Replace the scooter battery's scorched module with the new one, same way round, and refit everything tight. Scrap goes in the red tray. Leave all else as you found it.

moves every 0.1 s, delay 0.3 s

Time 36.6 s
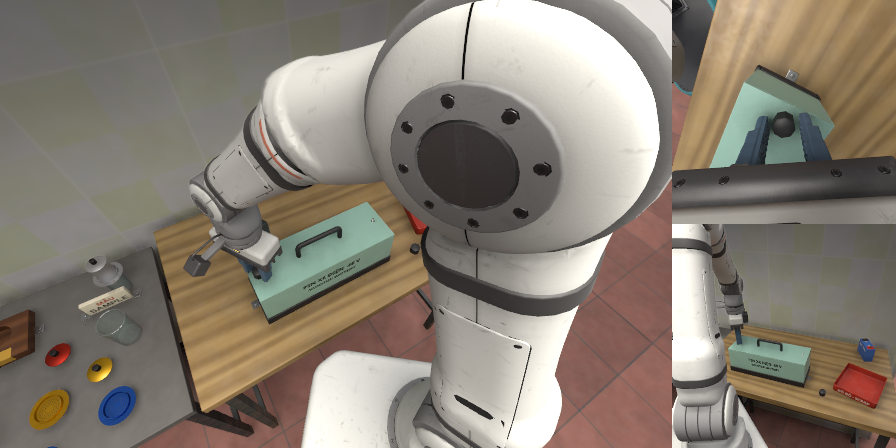C552 R457636321500600500424500565032e512518278 E508553

R500499500500556501500
R500499500500556501500
R500500500500555500500
R500500500500555500500
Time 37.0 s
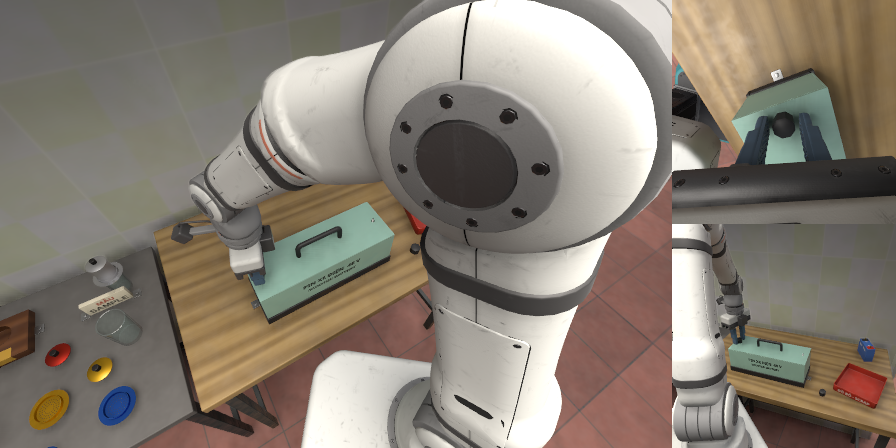C552 R457636321500600500486500599032e512518278 E508553

R500500500500555500500
R500500500500555501500
R500500500500555501500
R500500500499556500500
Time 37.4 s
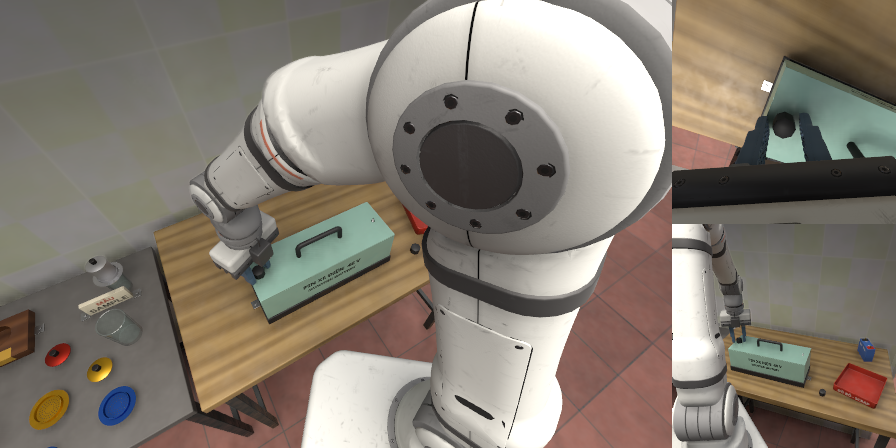C552 R457636321500600500571500571032e512518278 E508553

R500499500499556500500
R500500500500555500500
R500500500500555501500
R500500500500555501500
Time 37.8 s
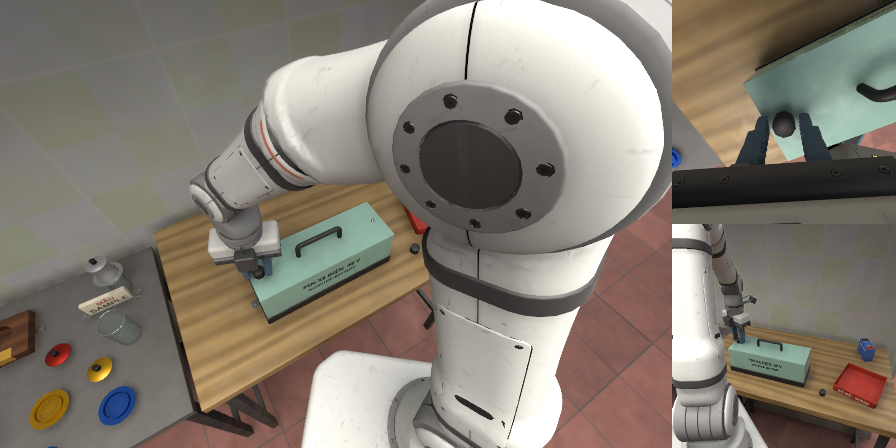C552 R457636321500600500600500506032e512518278 E508553

R500500500500556500500
R500499500500556500500
R500500500500555500500
R500500500500555500500
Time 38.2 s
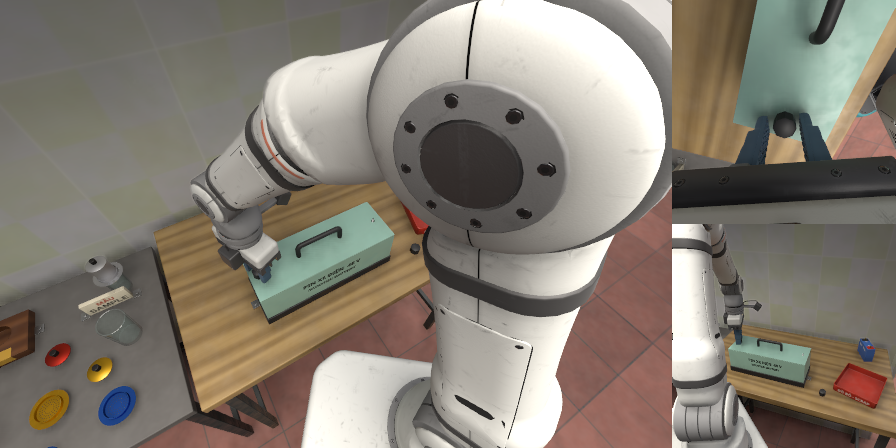C552 R457636321500600500572500431032e513518278 E508553

R500500500500555500500
R500499500500552500468
R501500500500533500500
R500500500500509500500
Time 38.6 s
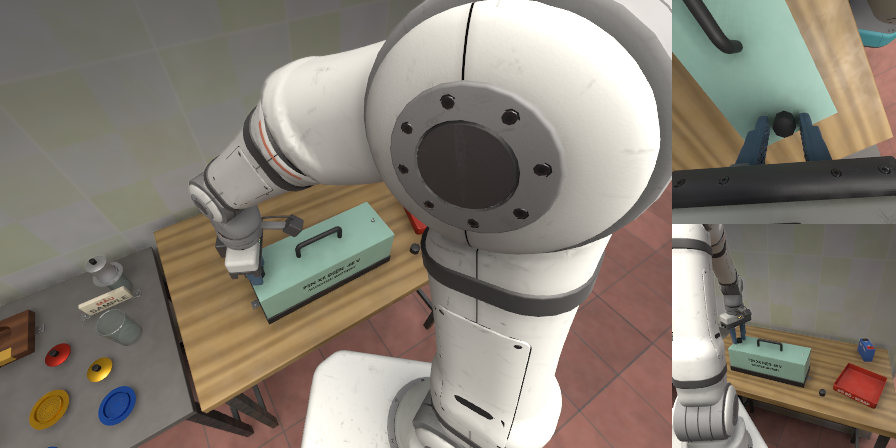C552 R457636321500600500498500400032e512518278 E508553

R500500500500479500500
R500500500500456500500
R500500500500446500500
R500500500500445500500
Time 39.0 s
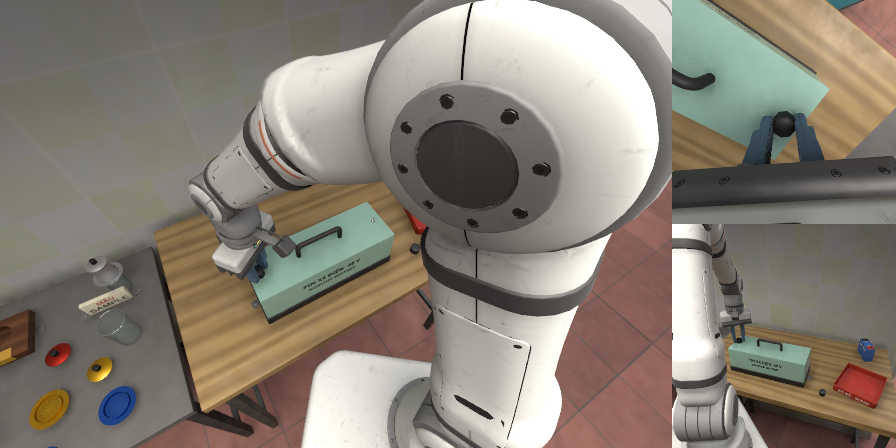C552 R457636321500600500464500407023e512518278 E508553

R500500501500445500500
R500500501500444500500
R500500501500444500500
R500500501500444500500
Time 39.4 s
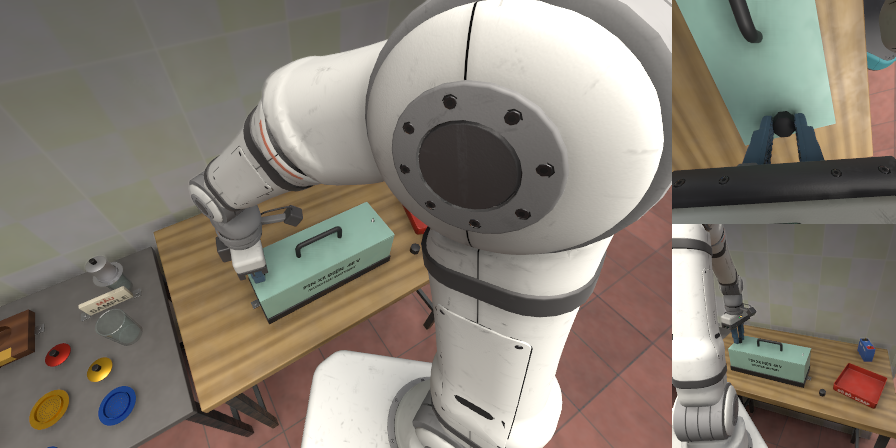C552 R457636321500600500541500409022e512518278 E508553

R500500501501445500500
R500500501501445500500
R500500501500444500500
R500500501500444500500
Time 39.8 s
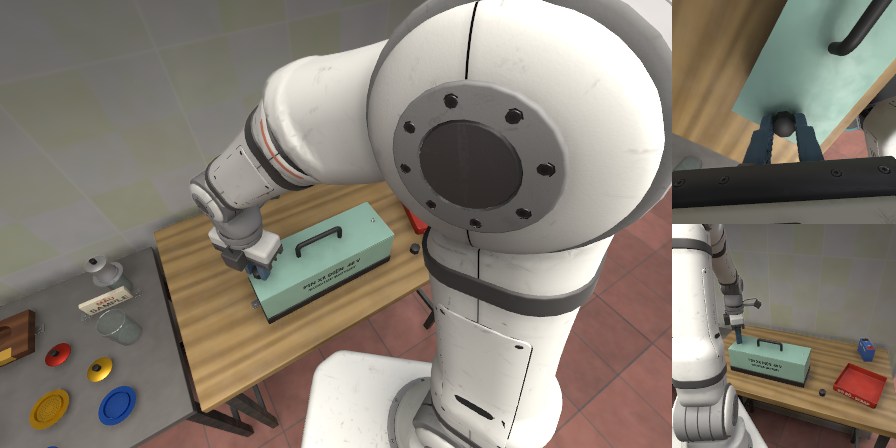C552 R457636321500600500598500479022e513518278 E508553

R500500501501445500500
R500500501501445500500
R500500501500444500500
R500500501501444499500
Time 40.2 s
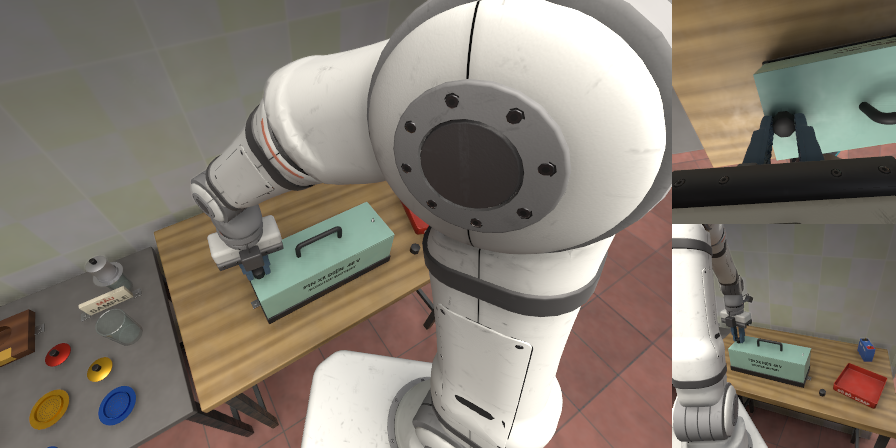C552 R457636321500600500587501549022e513518278 E508553

R499500501501444499500
R499500500501444500500
R499500500501444500500
R499500500501445500500
